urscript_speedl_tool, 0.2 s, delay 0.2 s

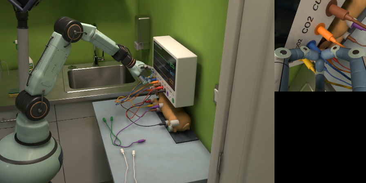R 73 687 1603, 69 71 16, -69 71 -17, 7, tips 0 -11 129, 11 5 131, -10 5 131. Camera 887, 0 43 90, 100 1 0

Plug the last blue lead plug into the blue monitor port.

speedl(in_tool([-0.001, 0.013, -0.064, 0.00, 0.00, 0.00]), a=5)
rq_move(197)
set_thumb([0.000, 0.014, -0.004])
set_index([0.011, 0.009, 0.004])
set_middle([-0.012, 0.007, 0.005])
